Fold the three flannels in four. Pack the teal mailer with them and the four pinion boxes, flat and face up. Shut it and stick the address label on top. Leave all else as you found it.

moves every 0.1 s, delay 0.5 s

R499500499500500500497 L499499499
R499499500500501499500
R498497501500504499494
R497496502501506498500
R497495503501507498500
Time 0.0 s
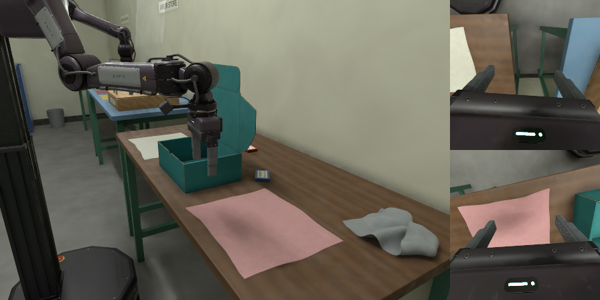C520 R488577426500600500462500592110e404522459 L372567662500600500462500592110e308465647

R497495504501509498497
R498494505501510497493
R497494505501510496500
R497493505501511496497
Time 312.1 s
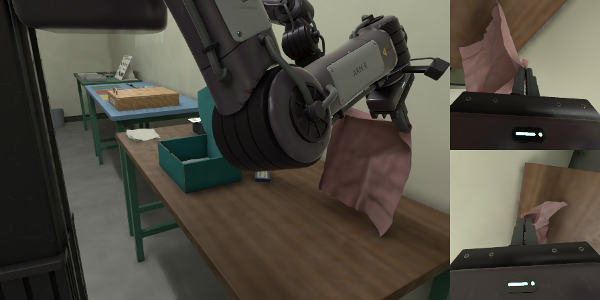C520 R597545407556577532449562441002e512522320 L576545450557577529522452585002e486476487

R509491497499501498500 L502491509502497499500
R506495495 L499495507502497499500
R504498494499502499500
R502500494499501499500
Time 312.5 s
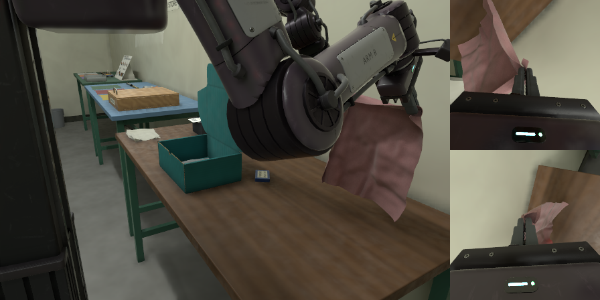C520 R603537410559573535454566441002e516520323 L579537453561573531515451586002e485474488

hold
hold
hold
hold
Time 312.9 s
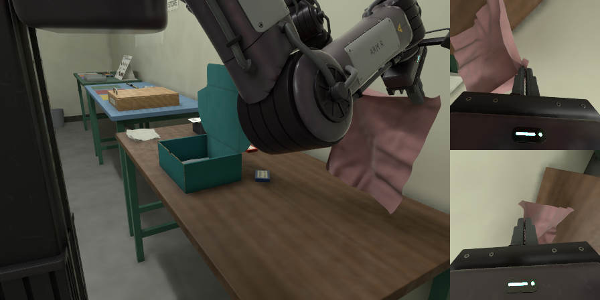C520 R606533412561571536456567441002e518519324 L581533454563571532510451587002e485473488

hold
hold
hold
hold
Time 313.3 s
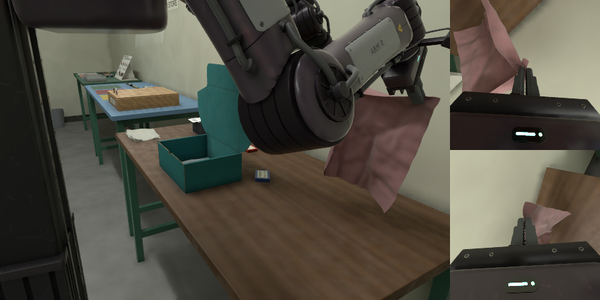C520 R606533412561571536457568440002e518519324 L581532454563571533510451587002e485473488

hold
hold
hold
hold
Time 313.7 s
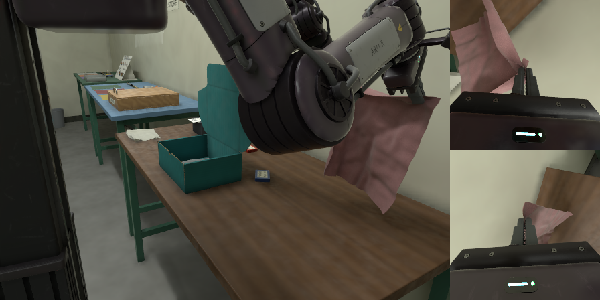C520 R606533412561571536457568440002e518519324 L581532454563571532510451587002e485473488

hold
R500503495 L497504503
R497506496 L496507502501499502500
R495508496 L494509500
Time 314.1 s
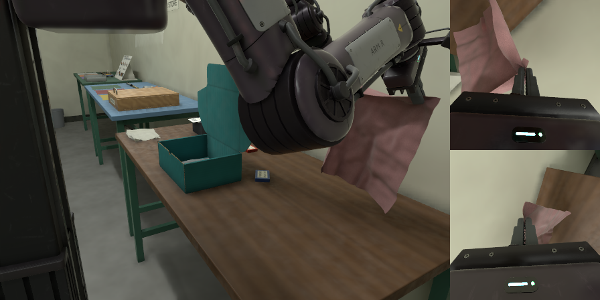C520 R606533412561571536457568440002e518519324 L581532454563571533510451587002e485473488

R493510497498501501500 L493510498
R492511497 L492512497
R491512497499501501500 L492513496500499502500
R491513496500501501500 L491513496e502502498
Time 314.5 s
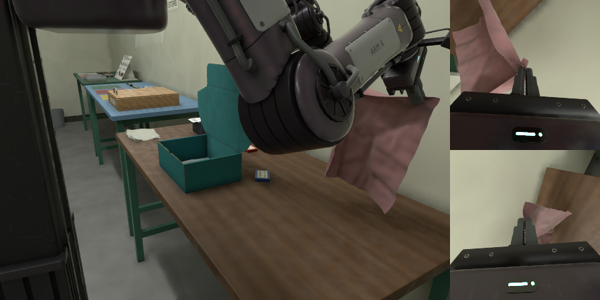C520 R605533412561571536457568440002e518519324 L581533454563571533510451587002e485473488

R491513494501502501500 L491513495500500501500
R489514493501502502500 L489513493
R488515493501502502500 L487515493500500501500
R488515492501502502500 L487516493499500501500
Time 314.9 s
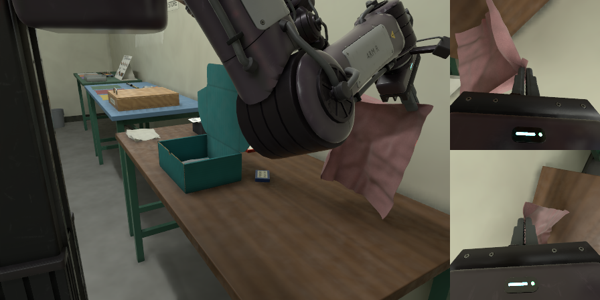C520 R603537412561572534456566440002e517519322 L579537453562571533510451586002e485475488

R487516492501502502500 L487516493499500501500
R487516492501503502500 L487516493500500501500
R487516492501502502500 L487515493500500501500
R487516492501502502500 L486516492499500502500
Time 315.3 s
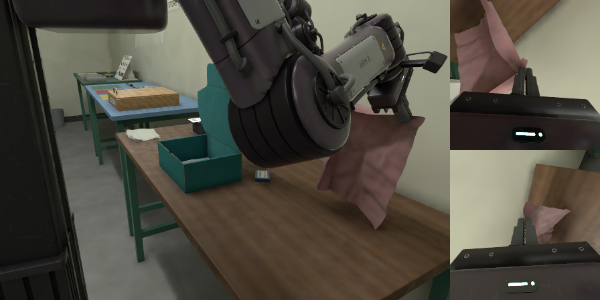C520 R599544410560573534453566441002e515520318 L575543451560572533511451587002e484477487

R486517492 L486517492
R487516492500501501500 L486517492499500501500e501504497
R487517492500501502500 L486517492499500502500e502503497
R486518492500502502500 L486517492
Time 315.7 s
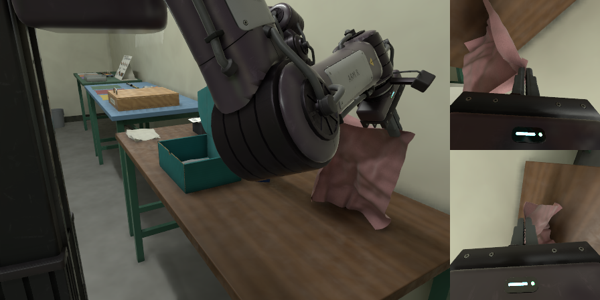C520 R593551407559574533449565444002e511521314 L570551449559574532512452587002e483480487

R486518491 L486518492499500502500
R485518492500501501500 L485518492499500502500
R485518491 L485517492499500502500
R485518492501501501500e491502494 L485518492499500502500
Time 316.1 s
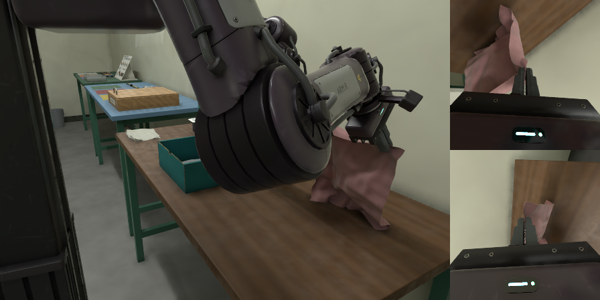C520 R588558404557575532446564446002e508522309 L564558445558576531513454588002e482482487

R485518492501501502500 L485518492
R486518491 L485518492499500501500
R486518491500501501500 L485518492498500502500
R486518492500502501500 L486518492e502505495
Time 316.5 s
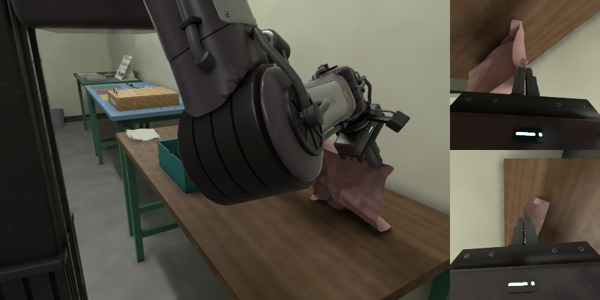C520 R582567400556577531443563447002e505522305 L559566442555578530514455588002e481485486

R485518492 L486517492499500502500e504504494
R486517491500501501500 L486517493
R486516492500501502500 L485517493499499502500
R485516492500501502500 L484516492
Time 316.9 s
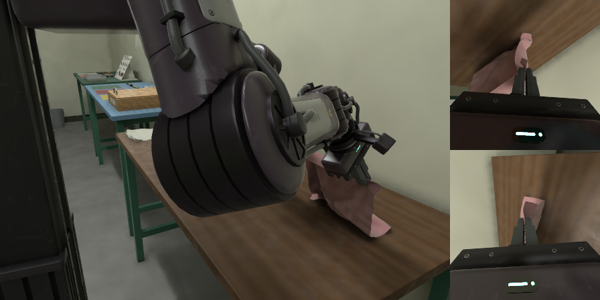C520 R576575397555578531441562448002e501522301 L552575439553579529515457589002e481488485

R485516491500501501500 L485515492499500501500
R485517491500502501500 L485517492499500502500
R484517491500502502500 L484518491
R484517491 L484517491499500501500
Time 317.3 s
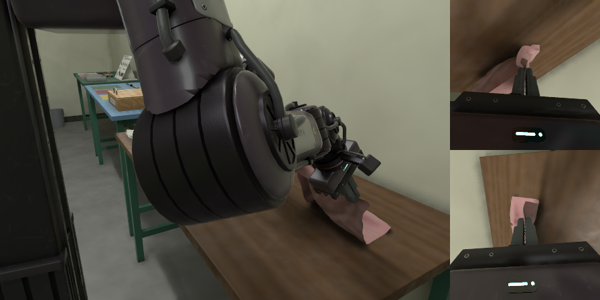C520 R570582394554578530440562449002e499522298 L547582436551581528517459590002e481490483

R484518490500501502500 L484517491499500502500
R484517491501502502500 L483517491e503506492
R484517491 L483517491499500501500
R484516491500501501500 L485516492499500501500
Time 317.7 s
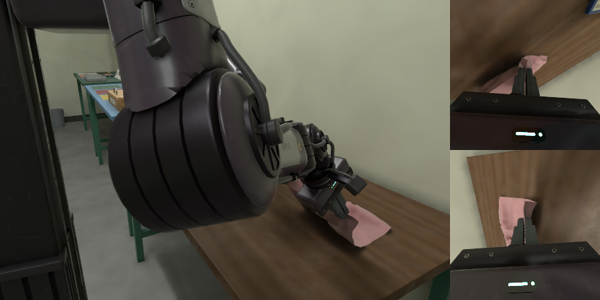C520 R563591390553580529437560451002e496521296 L540591432549583527517461590002e481493481

R485515492500501502500 L485516492499500502500
R486515492500502502500 L485514493
R487513493 L487513493499500501500
R488511494500501501500 L488512494
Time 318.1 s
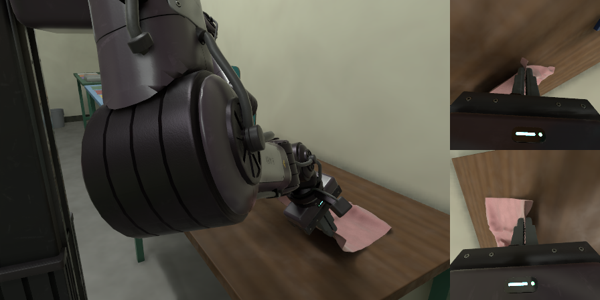C520 R556599386551581529434558453002e493521294 L533599428547584526518462591002e481496477

R489511494 L489510494
R491509495500501501500 L491509495500500501500
R493506496 L492507496
R495503498 L495503498
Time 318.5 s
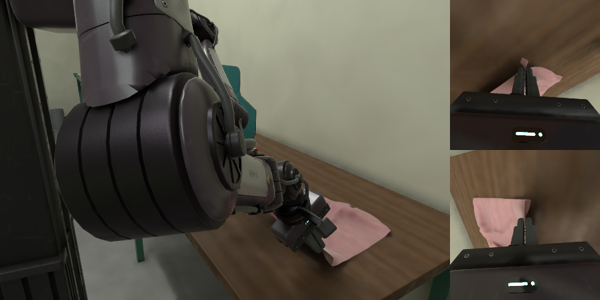C520 R550606383550582528432557454002e490521293 L527606424545586525519464591002e482499474

R498501499
hold
hold
hold
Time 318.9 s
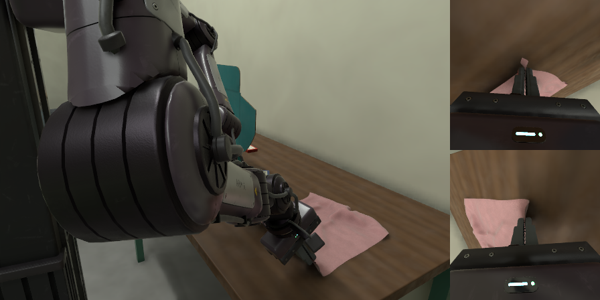C520 R546611380549583528431556455002e488522293 L522611422544586524519464591002e481502471

hold
R499499500
hold
hold
R499499500500500500510 L499500500500500500510
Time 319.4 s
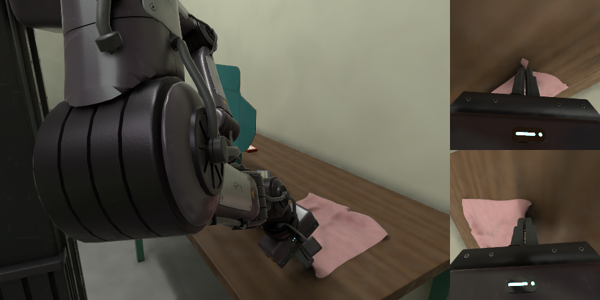C520 R545612380549583528430556455002e488522293 L521612421544587524520465591002e481503471

R499499500500500500506 L499499500500500500507
R499499500
hold
R499499500
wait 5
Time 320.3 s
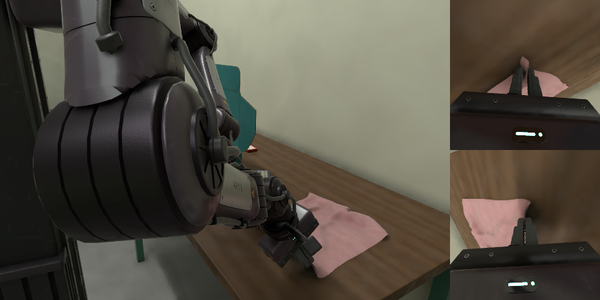C520 R545612380549583528430556455002e488522293 L521612421544587524520465591009e481503471

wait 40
R499499500500500500506 L499499500500500500508
R499498499
R498498499500500500512 L498498500500500500516
R498498500 L498497499
R496498499 L497497499500500500518
R493498497 L495496499
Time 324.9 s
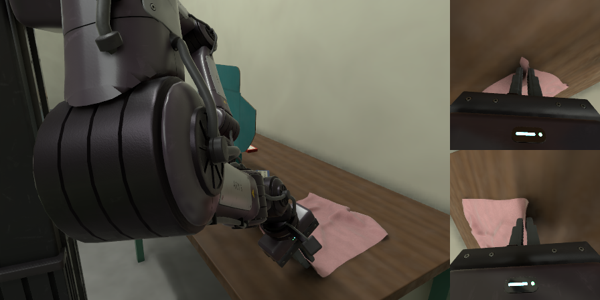C520 R545612380549583528430556455006e488522293 L521612421544587524520465591009e481503471

R490498495 L493494499e502497503
R488498493 L492491499
R488498492 L493490498500500500503
R490497494 L494490499
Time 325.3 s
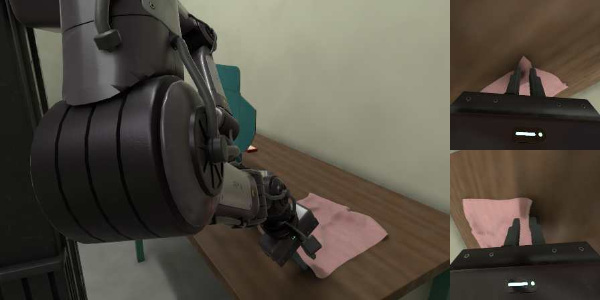C520 R544611380548583528430556455018e487521292 L521611421544587524520465591022e481503471

R493496497500500500504 L496489501500500500503
R498493500499501501500 L499488502500502501500
R502489501498501502509 L502487503500504503500
R505484503498500503500 L505484504500506504500
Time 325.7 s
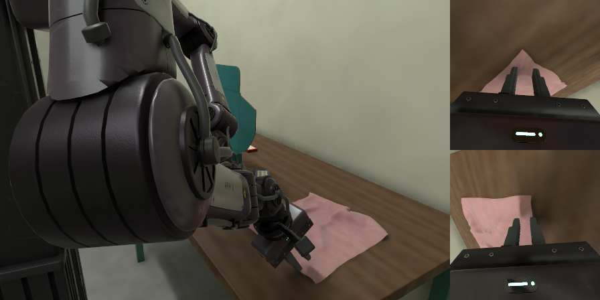C520 R541611378548583528430556455018e486521290 L518608421544587524520465591027e481502473

R507480504498501505513 L507483506500507506504
R508478505498501506500 L509483506500509507500
R510477505497501506504 L510483507500510508503
R511476506497501507500 L512483507501511508500e504491504
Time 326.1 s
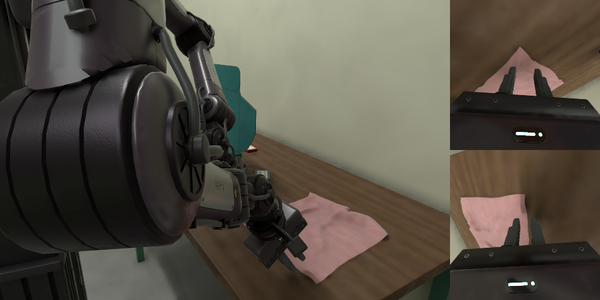C520 R538609376548584527429555455018e485519288 L517604421543587523521465591033e479500476

R511477507497501507505 L512485508501511509500e508489502
R512480506497502507500 L512487508500511509500
R512484506497502507504 L511489508500511509504
R511489507497501506500 L511492508500510508500
